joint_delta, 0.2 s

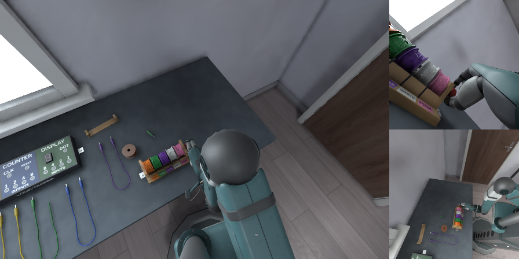R joints -92 57 135 -104 0, 23 499 54, -4 81 -59, -2 59 81, 13, tips 15 27 124, 16 66 125, 6 44 73. Torso joints 604. Base. Head 72 63. Camera -40 233 735, 14 43 -89, 95 -32 0

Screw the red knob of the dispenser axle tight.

R499469512559494487t502521493i503479492m500500497 E500500
